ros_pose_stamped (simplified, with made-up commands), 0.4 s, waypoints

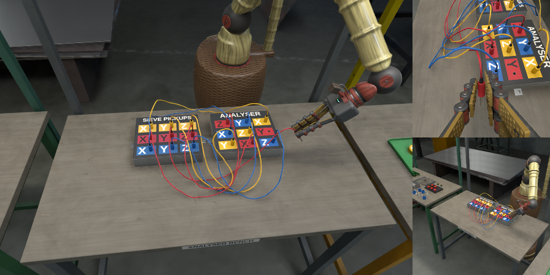R 581 138 155, -4 -67 -74, -100 5 0, 13. Base. Camera 1162 -269 809, -66 10 -75, 11 99 3
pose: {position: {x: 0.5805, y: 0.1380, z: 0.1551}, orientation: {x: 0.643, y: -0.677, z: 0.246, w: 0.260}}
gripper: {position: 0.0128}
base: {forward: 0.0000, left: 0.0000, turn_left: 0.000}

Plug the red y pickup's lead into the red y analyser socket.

pose: {position: {x: 0.5096, y: 0.1347, z: 0.1437}, orientation: {x: 0.582, y: -0.590, z: 0.392, w: 0.400}}
gripper: {position: 0.0001}
base: {forward: 0.0000, left: -0.0001, turn_left: 0.000}
